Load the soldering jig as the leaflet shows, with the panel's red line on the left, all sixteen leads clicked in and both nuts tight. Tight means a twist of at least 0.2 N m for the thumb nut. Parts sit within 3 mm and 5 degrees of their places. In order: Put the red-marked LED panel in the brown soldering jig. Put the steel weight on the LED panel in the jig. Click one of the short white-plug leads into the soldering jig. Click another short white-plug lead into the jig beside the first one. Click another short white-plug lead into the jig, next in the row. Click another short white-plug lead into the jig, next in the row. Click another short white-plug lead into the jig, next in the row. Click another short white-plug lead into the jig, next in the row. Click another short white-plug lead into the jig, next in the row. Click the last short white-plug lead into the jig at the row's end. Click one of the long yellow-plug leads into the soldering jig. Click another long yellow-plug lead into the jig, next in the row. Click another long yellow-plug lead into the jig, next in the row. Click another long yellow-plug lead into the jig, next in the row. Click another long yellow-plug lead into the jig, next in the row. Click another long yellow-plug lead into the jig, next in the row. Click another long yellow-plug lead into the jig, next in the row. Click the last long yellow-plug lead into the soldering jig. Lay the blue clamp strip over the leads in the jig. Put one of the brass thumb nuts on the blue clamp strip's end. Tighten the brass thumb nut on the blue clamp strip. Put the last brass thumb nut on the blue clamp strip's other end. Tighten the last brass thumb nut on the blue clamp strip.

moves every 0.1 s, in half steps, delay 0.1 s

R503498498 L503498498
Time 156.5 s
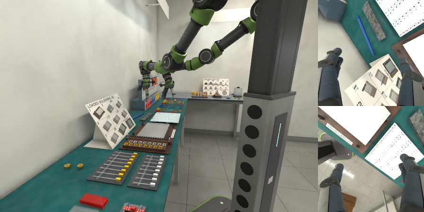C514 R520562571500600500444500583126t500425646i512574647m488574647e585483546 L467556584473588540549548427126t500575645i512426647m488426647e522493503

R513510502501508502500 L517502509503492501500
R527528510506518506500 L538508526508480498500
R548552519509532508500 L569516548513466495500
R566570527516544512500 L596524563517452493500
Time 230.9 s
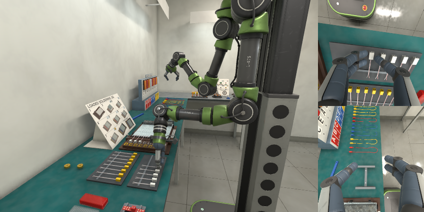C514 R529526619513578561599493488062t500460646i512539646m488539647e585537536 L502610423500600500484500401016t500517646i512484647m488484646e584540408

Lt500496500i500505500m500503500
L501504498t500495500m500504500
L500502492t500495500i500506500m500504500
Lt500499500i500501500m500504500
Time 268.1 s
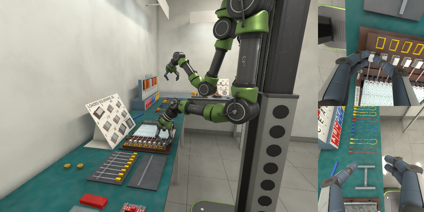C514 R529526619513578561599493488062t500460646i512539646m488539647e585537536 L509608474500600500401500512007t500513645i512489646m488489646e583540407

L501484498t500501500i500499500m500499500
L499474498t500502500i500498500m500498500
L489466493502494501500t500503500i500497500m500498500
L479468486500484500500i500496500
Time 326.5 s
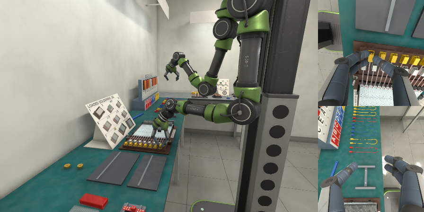C514 R529526619513578561599493488062t500460646i512539646m488539647e585537536 L504606465500600500401500515007t500512644i512488646m488487646e586540405

L501512498
L501514498
hold
hold
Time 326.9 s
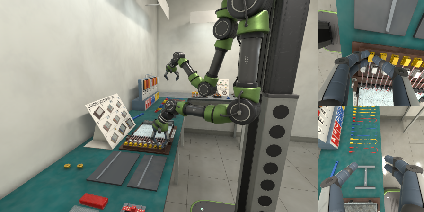C514 R529526619513578561599493488062t500460646i512539646m488539647e585537536 L503608465500600500401500515007t500512644i512488646m488487646e585540406

hold
hold
R483514508496500501500t500508500i500492500m500492500 L501498498t500496499i500504499m500504499
R466530518493502504500t500512500i500488500m500488500 L501494498t500501500i500501500m500501500
R444552531488502507500t500512500i500488500m500488500 L502484499t500502500i500499500m500499500
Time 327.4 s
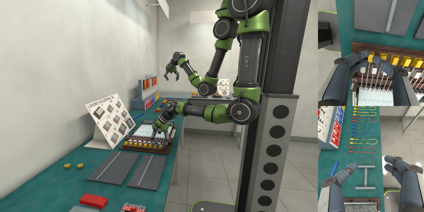C514 R529527619513578561599493488059t500461646i512538646m488538647e585537536 L503608465500600500401500515007t500512644i512488646m488487646e585540406

R428566539483502508500t500504499i500497499m500496499 L500472500i500498500m500498500
R416582544479504509500t500515495i500488497m500488497 L495452497
R407592546474504512500t500504499i500497500m500497499 L484434490502496501500t500501500i500498500m500499500
R403602545472506513500t500514496i500489498m500489498 L459418475510480501500t500502501
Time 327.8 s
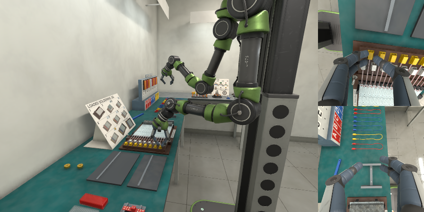C514 R518537625511584554599495486035t500474644i512526646m488526646e580535541 L503604465500600500401500515011t500514644i512486646m488485646e585540406

R402608540469508515500t500495503i500502502m500502502 L433410457518462501500t500503501
R404614535467512514500t500494502 L409406439525450500500i500499500m500499500
R408618527465516516500 L396404423529444501500
R412620518461518514500 L394402408529444501500
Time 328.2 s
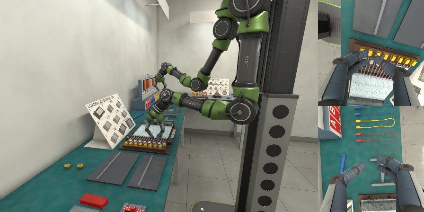C514 R502555632508592538598499482028t500477645i512523646m488523646e572530549 L494591460499600508400499499014t500516645i512485646m488485646e584540407

R421618510461522514500m500501500 L399402399528444503500
R434608501461522514500 L407402389528446505500
R448596492465524514500 L417402383527448507500
R462578488470522511500 L428402375524450511500
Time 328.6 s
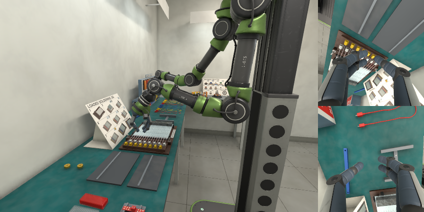C514 R488575635504599516596500471034t500474645i512524647m488525647e563522558 L477575445493597524405501468015t500517645i512484646m488484646e578540411

R474560487477518508500 L437402370522452510500
R486536490486512505500 L447404366522452512500
R495516495493506502500 L454404362522454512500
R499502498 L465406358519456513500
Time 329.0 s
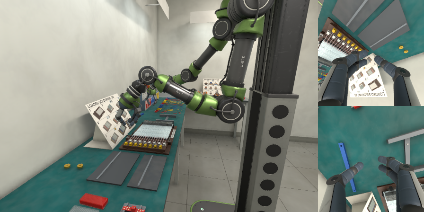C514 R482586633501600501592500461034t500474645i512524647m488525647e558515564 L465559425480592534418503443015t500517645i512484646m488484646e571540410

L476404357519458513500
L488406356517460515500
L496406358517460515500
L506414369513464514500
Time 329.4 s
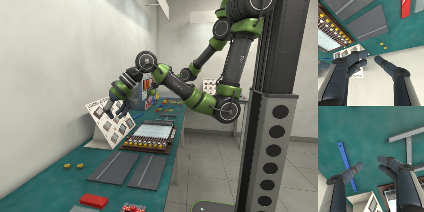C514 R482587633500600500592500460034t500474645i512524647m488525647e557514565 L459543402464586537434505425015t500517645i512484646m488484646e564539407

L510424385511468511500
L511440406508476510500
L509454428506482508500
L508472455505488505500
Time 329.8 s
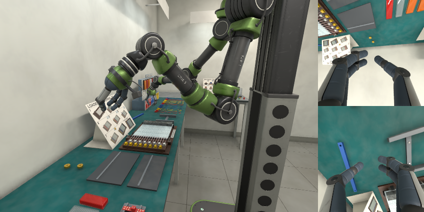C514 R482587633500600500592500460034t500474645i512524647m488525647e557514565 L460530383451580535448506415015t500517645i512484646m488484646e560538402

hold
hold
hold
hold
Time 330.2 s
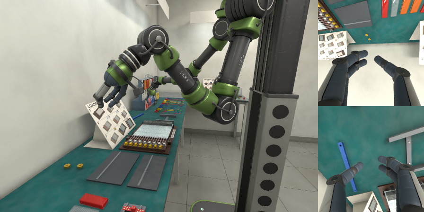C514 R482587633500600500592500460034t500474645i512524647m488525647e557514565 L460527377448578534453507412015t500517645i512484646m488484646e559537400

B503500500
B512500500
B525500500
B537500500
B545500500
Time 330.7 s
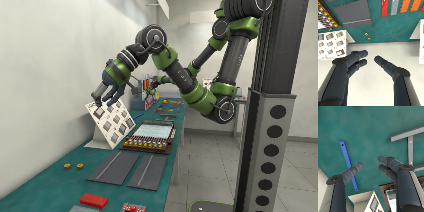C514 R478586633500600500592500460034t500474645i512524647m488525647e552514566 L458526378447578534453507412015t500517645i512484646m488484646e554537401

B547500501
B545500501
B537499501
B525499500
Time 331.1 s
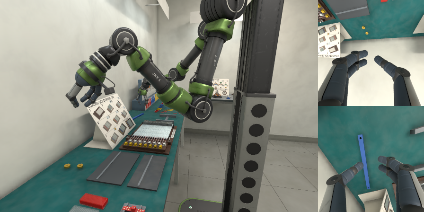C514 R457588637501600500592499460034t500474645i512524647m488525647e534514569 L436527382448578534453507412015t500517645i512484646m488484646e536537404

R514492495499500502500 B511500500
R511492497
hold
hold
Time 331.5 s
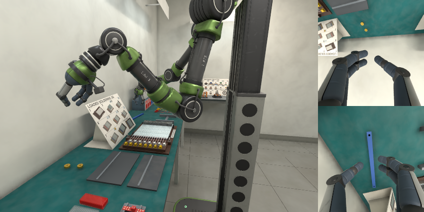C514 R452587638500600500592500460034t500474645i512524647m488525647e528515570 L431527383448578534453507412015t500517645i512484646m488484646e530537406

hold
hold
hold
hold
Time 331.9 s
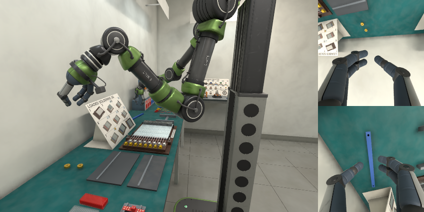C514 R452587638500600500592500460034t500474645i512524647m488525647e528514570 L432527382448578534453507412015t500517645i512484646m488484646e530537406

hold
hold
hold
hold
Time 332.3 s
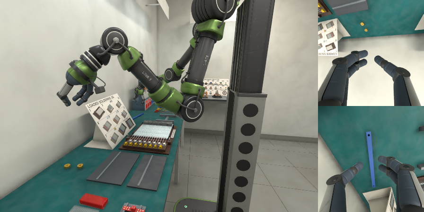C514 R452587638500600500592500460034t500474645i512524647m488525647e528515570 L432527383448578534453507412015t500517645i512484646m488484646e530537406

hold
R501502498 L501504498
R502514499e498514501 L502514499e498516499
R504532499e498532501 L504532499e498534499
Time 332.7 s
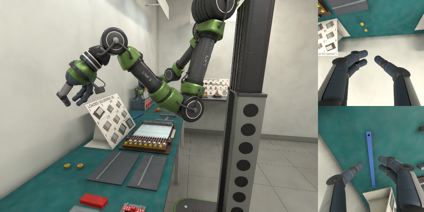C514 R452587638500600500592500460034t500474645i512524647m488525647e528514570 L431527383448578534453507412015t500517645i512484646m488484646e530537406

R504550499e498548501 L504552499e500550500
R502560499e497552503 L502562499e503556503
R501562498e495550503 L501564498e503556503
R501554498e498550501 L501556498e500554500
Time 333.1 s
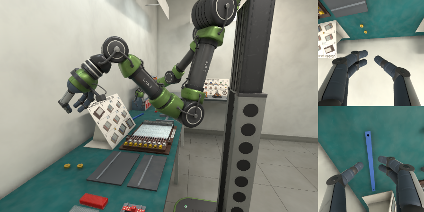C514 R452594638500600500592500460034t500474645i512524647m488525647e528521570 L432534383448578534453507412015t500517645i512484646m488484646e530544406

R502538499e498550499 L502538499e492548498
R502518499
hold
hold
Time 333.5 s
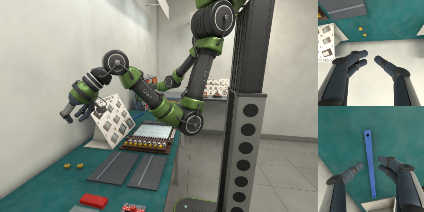C514 R452602638500600500592500460034t500474645i512524647m488525647e528529570 L432541383448578534453507412015t500517645i512484646m488484646e530552406

hold
R490510475 L502502499
R479520449
R465530422
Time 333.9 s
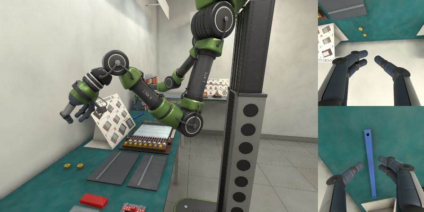C514 R451602637500600500592500460034t500474645i512524647m488525647e528530570 L432541383448578534453507412015t500517645i512484646m488484646e530552406

R461532415
R468534427
R477538446
R489540470
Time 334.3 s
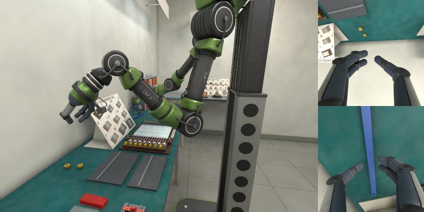C514 R445608624500600500592500460034t500474645i512524647m488525647e526533564 L432542382448578534453507412015t500517645i512484646m488484646e530552406

R496540484
R502528494
R502514499t500503501i500495500m500495500
Rt500511501i500488500m500488500
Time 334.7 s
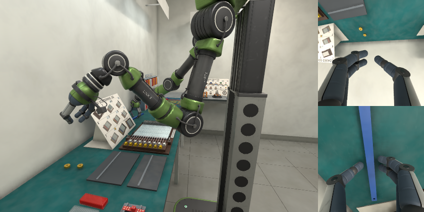C514 R444614622500600500592500460034t500474645i512524647m488525647e525532563 L432542383448578534453507412015t500517645i512484646m488484646e530552406

Rt500512500
Rt500506500i500494500m500494500
Rt500502499i500498499m500498499
Rt500507497i500494498m500495498
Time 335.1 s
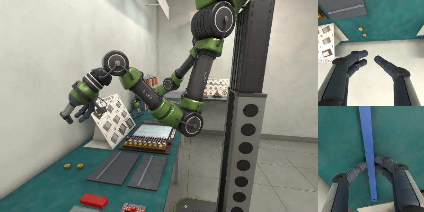C514 R444614622500600500592500460016t500482646i512515647m488515647e525532563 L432542382448578534453507412015t500517645i512484646m488484646e530552406

Rt500513494i500490496m500491496
Rt500515493i500488495m500489495
Rt500514494
Ri500488495m500488496
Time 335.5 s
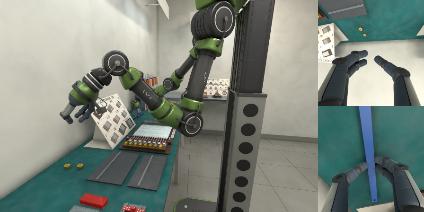C514 R444615622500600500592500460013t500485644i512514647m488514646e525532563 L432542382448578534453507412015t500517645i512484646m488484646e530552406

hold
R501490498
R501480498
R502466499
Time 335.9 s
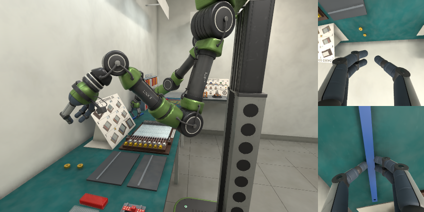C514 R444614622500600500592500460013t500485644i512514647m488514647e525532563 L432542382448578534453507412015t500517645i512484646m488484646e530552406

R502452501
R502434499
R509422498
R535414493
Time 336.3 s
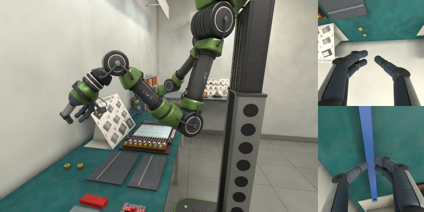C514 R444606622500600500592500460013t500485644i512514647m488514647e526534561 L432542382448578534453507412015t500517645i512484646m488484646e530552406

R567418483
R599440454500490500500
R616466423500478500500
R603488385498460499500
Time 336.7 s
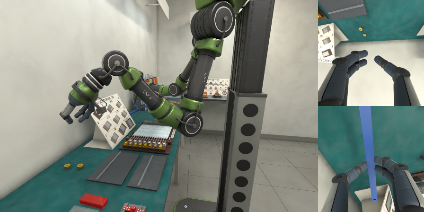C514 R455594618500600500593501462013t500485644i512514647m488514647e535541556 L432542383448578534453507412015t500517645i512484646m488484646e530552406

R582498356498448499500
R560500338499438498500
R551500332499434498500
R549500331499432498500
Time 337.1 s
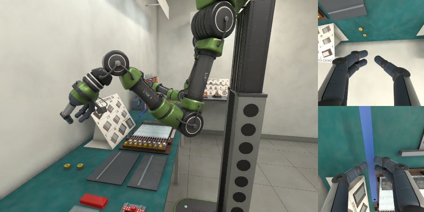C514 R468594595500600501599500489013t500485644i512514647m488514647e551551542 L432542382448578534453507412015t500517645i512484646m488484646e530552406

R549500331498432499500
R552500330498434499500
R550500329498434499500
R550500329498434499500
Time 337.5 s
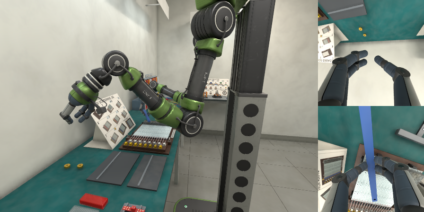C514 R476593568500600501596500526013t500485644i512514647m488514647e564555530 L432542382448578534453507412015t500517645i512484646m488484646e530552406

R549502331498432499500
R549502331498432499500
R549502331496432499500
R549500331496432499500t500512496i500487495m500488495
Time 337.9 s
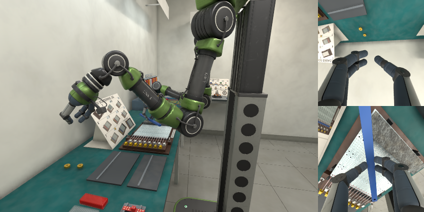C514 R484594541500600502580499560013t500485644i512514647m488514647e576555523 L432542382448578534453507412015t500517645i512484646m488484646e530552406

R549500331496434499500
R551500332498434499500
R549502331498434501500
R544502336498430501500
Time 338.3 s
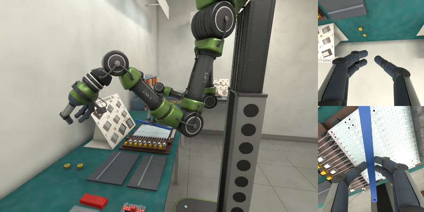C514 R491593514500600501553499585013t500484645i512514647m488514646e584555523 L432542382448578534453507412015t500517645i512484646m488484646e530552406

R526502348496432499500
R483502392496450499500
R442506439
R429520479
